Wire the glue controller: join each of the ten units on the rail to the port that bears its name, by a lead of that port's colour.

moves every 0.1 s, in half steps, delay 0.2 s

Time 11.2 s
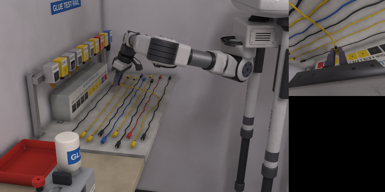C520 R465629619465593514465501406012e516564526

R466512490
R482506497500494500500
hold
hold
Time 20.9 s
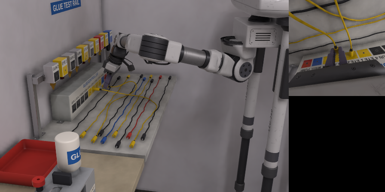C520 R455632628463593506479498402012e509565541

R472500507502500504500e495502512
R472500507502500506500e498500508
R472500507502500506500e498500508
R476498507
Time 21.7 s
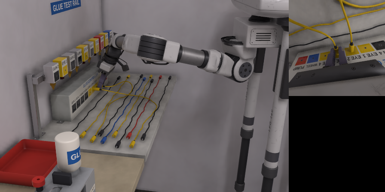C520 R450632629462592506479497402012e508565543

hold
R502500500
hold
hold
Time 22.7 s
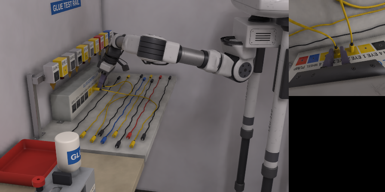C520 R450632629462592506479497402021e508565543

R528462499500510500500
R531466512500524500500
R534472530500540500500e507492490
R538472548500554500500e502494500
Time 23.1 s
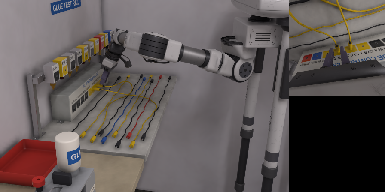C520 R455626629463592508472497404021e510563541

R543470564500562500500
R546474581500564500500
R545484591500564500500
R543492598500564500500e477522555
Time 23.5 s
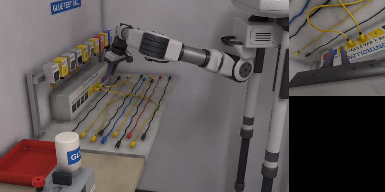C520 R463620641469593522437498422021e509564543

R543502604500564500500e477526565
R540514608500564502500e476532575
R538526610502566502500e476546585
R536536612502566500500e481546589
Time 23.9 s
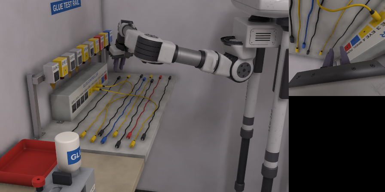C520 R471620662482593532409497458021e504569555

R532542606500562500500
R529546598500558502500
R522540579502548502500
R515532559502538502500
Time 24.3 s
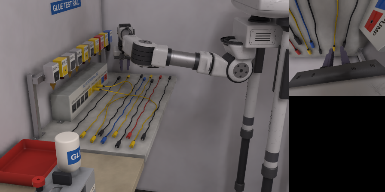C520 R478630686500593537400498505021e501579574

R508520536500526502500
R505510522
R501502510
R500498504
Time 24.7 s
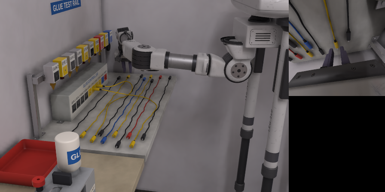C520 R480633693505593536402497520021e501584584

hold
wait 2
R500516500e500500496
R500532500
R500540500
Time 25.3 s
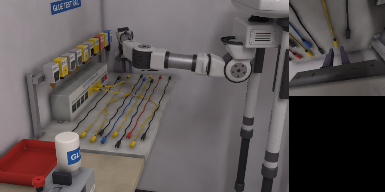C520 R480635693505593536402497520021e501584585

R500536500
R500524500
R500514500500502500479
hold
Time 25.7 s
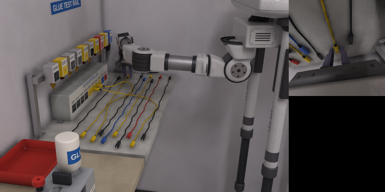C520 R480641693505593536402497520021e501587585

hold
hold
hold
hold
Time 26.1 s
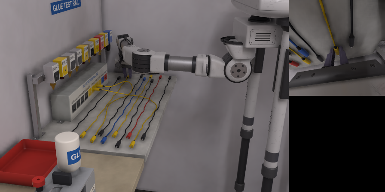C520 R480641693505593536402497521012e501588585

R500498498
R502486498
R506472498500498500500
R520456495500486498500e501464484
R535444490500474498500e499454478
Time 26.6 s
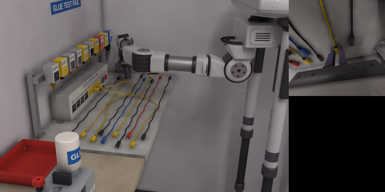C520 R481639693505593536402497520012e501587584

R539432476500460498500e502440460
R534428462500452498500
R515436445498446498500
R499442434498444498500
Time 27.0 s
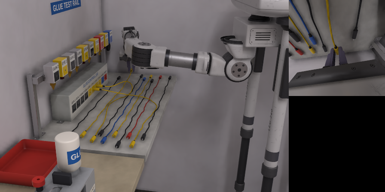C520 R487628690498593537400498500012e501576577

R488458425498442498500
R478472419500442500500e515450435
R471488412500442498500e517456435
R465500408498442498500e517464437
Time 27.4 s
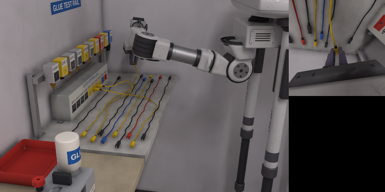C520 R486617674482593533410498457012e504565565

R461516406498442498500e509498442
R457526408498442500500e505518440
R453540409500442500500
R448546415500442498500
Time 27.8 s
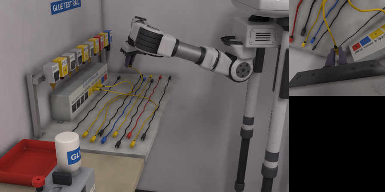C520 R479618658472593524430498428012e506563552

R448548429498446498500
R447544445498454498500
R450536463498464500500e498506500
R455526478500472500500
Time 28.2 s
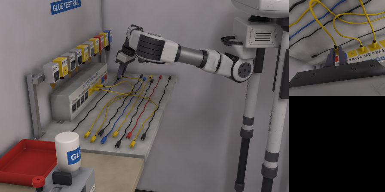C520 R469627642465593512463498407012e507566546

R468512492500484502500
R482506499
R494500502
hold
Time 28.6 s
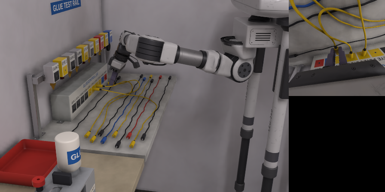C520 R462632638463593506479497402012e506567548

hold
hold
R488498505
R476498509502500502500
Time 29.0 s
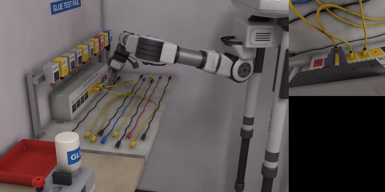C520 R461632638463593506479497402012e506567548

R472500509
R476500505
R476500505500500502500
R474500507500500504500
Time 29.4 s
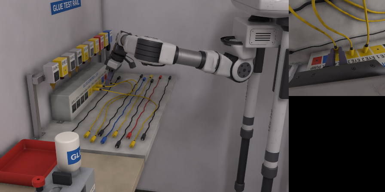C520 R456631639462592506479498402012e505569549

R472500507502500506500e497500510
R472500509e500496508
R476500507502500506500e500498506
R480498505
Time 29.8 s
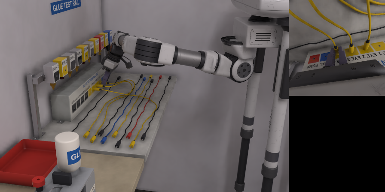C520 R453631640462592506479497402012e505569551

R494498502502500502500
R502498500502500498500
R504498500
hold
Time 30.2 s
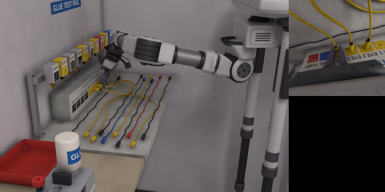C520 R452632640462592506479498402012e505569552

hold
R504498500500500498510
R504498500500500498509
hold
hold
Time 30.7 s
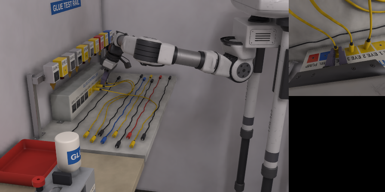C520 R452632640462592506479498402012e505569551

hold
hold
R506492498
R518474495
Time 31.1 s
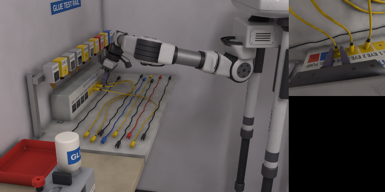C520 R453631640462592506479498402021e505569551

R528464497500508500500
R530468506500522500500e509482482
R535478516500536500500e507490484
R545482524500546502500e505496484
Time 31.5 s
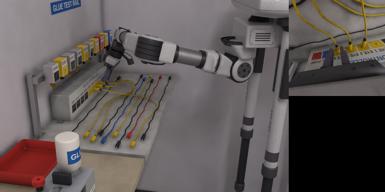C520 R457626640463592509473498404021e506566549

R556482533500554500500e503504486
R562484541500558500500e500506492
R566488546500558500500e498508500
R568494548500558502500
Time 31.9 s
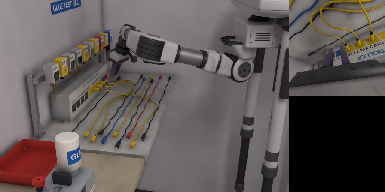C520 R467622646468593521441498419021e507566546

R569500552500558500500
R569506554500558500500
R569512558500556500500e486526529
R567518560500556500500e486524537
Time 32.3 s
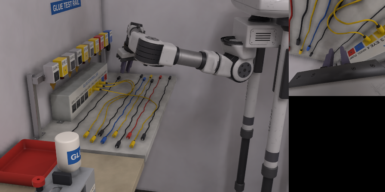C520 R481622657479593531414498449021e505570549

R565524563500558500500e486526545
R561528563500558500500
R553532561500554500500
R543530558500550500500
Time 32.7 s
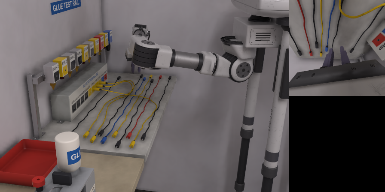C520 R494627669493593537401498487021e502575557

R529528550500542502500
R518522539500532502500e496520540
R511514529502520500500e498508530
R505506518502510500500e499504516
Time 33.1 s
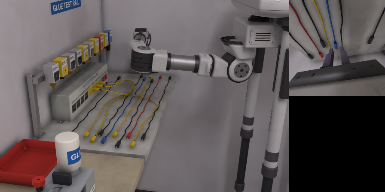C520 R501633680505593536402498519021e500582568

R503502510
hold
hold
hold
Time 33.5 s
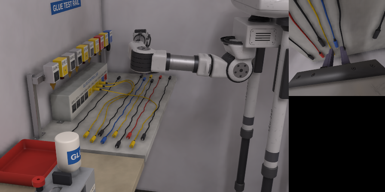C520 R502633682506593537402497521021e500582570

R500516500
R502532502500502500500
R502540502
R500536502
R500524500
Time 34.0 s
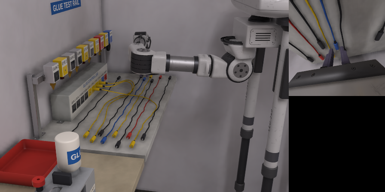C520 R502638682506593537402498522021e500585570

R500514500500500500479
hold
hold
hold
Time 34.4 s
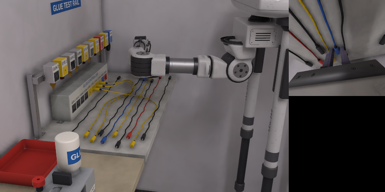C520 R502642682506593537403498522021e500588570

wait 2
R500498500
R502486498
R504474498500498500500e502476498
R504466496500486500500e502466498
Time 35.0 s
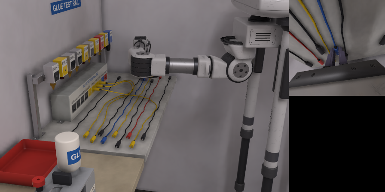C520 R502641682506593537403498522012e500587570

R502464494498472500500
R497460486500458498500
R487464477500450498500
R476466469500444498500
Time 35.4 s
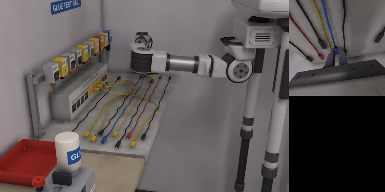C520 R502634681500593537400498505012e500580569

R468470460498442500500e509454474
R460472454498442500500e510456468
R457476448498442498500e512458467
R453482445500442498500
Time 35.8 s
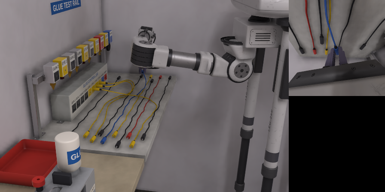C520 R497628675487593535404497471012e502572563

R449486443500442500500
R445488443498442500500
R443494443498442498500
R437504445498442500500e507484484
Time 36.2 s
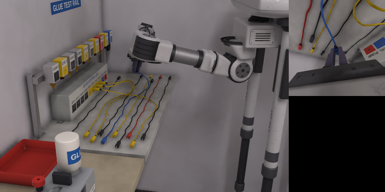C520 R488624663474593527424498435012e504567557

R435512448500442500500e507484490
R434520458500446500500e502494500
R436528469500454500500e498504506
R445534481500464500500
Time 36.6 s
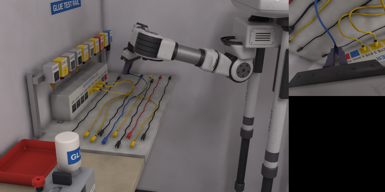C520 R475625652466593514455498410012e505564554

R456532492500474500500
R472522499500486500500
R484508501500494500500
R494500500
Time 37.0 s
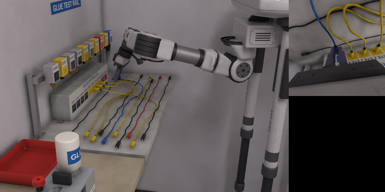C520 R465631649463593506478498403012e504567557

R498498500
hold
hold
R488500503500500502500
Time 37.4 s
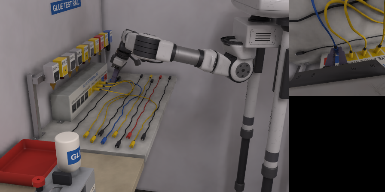C520 R463631649463593506479498402012e504567557

R476500507
R472500507500500502500
R474500505
R474500505502500502500
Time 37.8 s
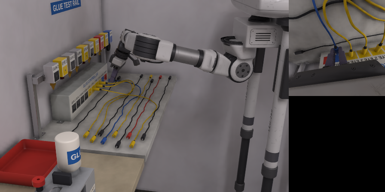C520 R460631650463593506479497402012e503568559

R472500507502500504500e500498508
R472500507502500506500
R472498507
R476498505502500506500
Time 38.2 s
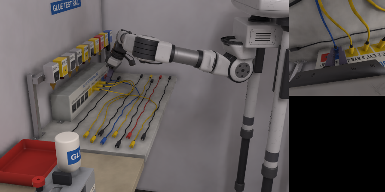C520 R456631650461592506479498402012e503568561

hold
R492498502502500504500
R500498500500500498500
R502498500
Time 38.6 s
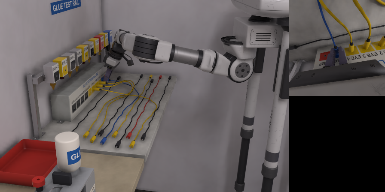C520 R454631651461592506479497402012e503569561

hold
R502498500
hold
hold
R502498500500500500510
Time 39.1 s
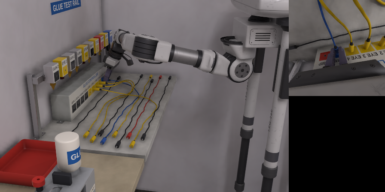C520 R454631651462592506479498402012e503569561

R502498500500500500509
hold
hold
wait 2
R506492496
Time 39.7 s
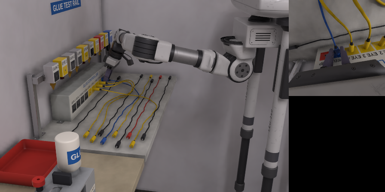C520 R455631651462592506479498402021e503569561

R518474495
R530464498500508500500
R534470506500522500500e507482482
R541482514500536500500e505490480
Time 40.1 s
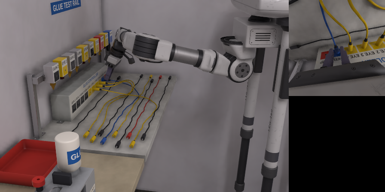C520 R458627650462592507477498403021e504567560

R557488523500546500500e505494478
R575492530500552500500
R586494535500556500500
R592498541500558500500e498508496
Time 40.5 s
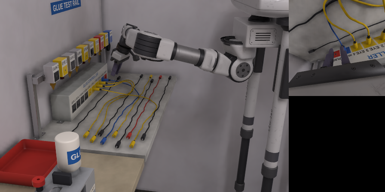C520 R471624655466592519446497416021e505565556

R598502545500558500500e498506506
R602504547500558500500e495510514
R604508550500558500500e493516524
R601510551500558500500e490520532
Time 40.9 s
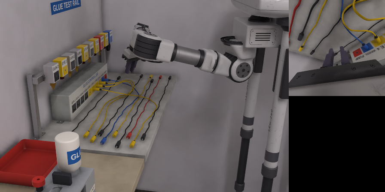C520 R488625663475593529420497440021e504567556

R601514555500558500500e490522544
R597516557500558500500e489526550
R591520559500558500500e491528558
R579522558500554498500e493528560
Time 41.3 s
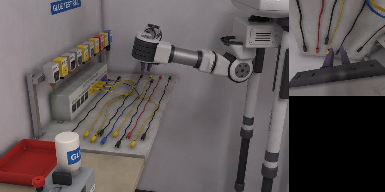C520 R510628676491593536402497482021e502571564

R563522555500548500500
R544520546500540500500
R528518538500534500500
R515512527500522500500
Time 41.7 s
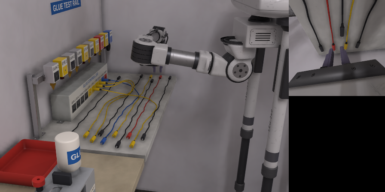C520 R522632687503593537401498514021e501577576

R505506518
R501502510
R500500504
hold
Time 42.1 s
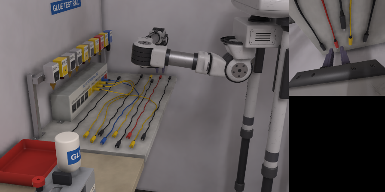C520 R523633690506593536402498521021e501579580

hold
R500516502
R500532504
R500540504500502500500e498516500
R500534502e498514498
